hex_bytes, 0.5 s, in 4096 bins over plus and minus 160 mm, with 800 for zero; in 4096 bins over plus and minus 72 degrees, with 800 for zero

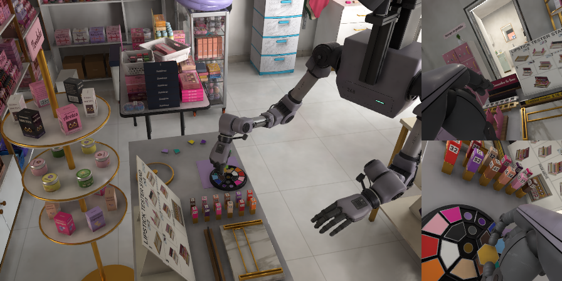R 56 1064 1258, 0 99 13, -38 12 -92, 14, tips 15 26 109, 22 65 110, 5 45 63, -12 42 56, -28 39 51. L 368 880 790, -54 84 -4, 73 49 47, 96, tips 15 12 123, 26 -105 124, 5 -106 125, -16 -106 122, -40 -102 103. Base. Camera 1102, 0 58 81, 100 0 0

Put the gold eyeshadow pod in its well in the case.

8E584485D8087FC76DFF38008008008008008008008008007FD8147EF7FC8127EF800800800800800800000800800800800800800800800800800800800800800800800800800
